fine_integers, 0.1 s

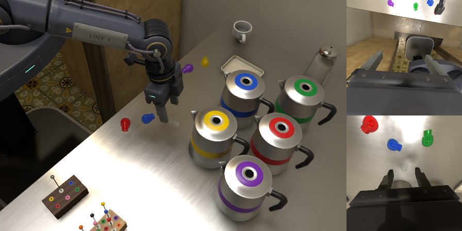R 572 190 864, 16 3 -99, -20 98 0, 55. L 336 291 1141, 0 0 -100, 0 -100 0, 110. Camera 873 -232 1549, -33 49 -81, 80 60 3
57166,18962,86421,-3041,29586,267,5513,33583,29108,114078,31403,2,34,11000

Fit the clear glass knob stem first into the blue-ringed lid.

57210,18916,86125,-3037,29551,276,5513,33595,29090,114074,31410,3,15,11000
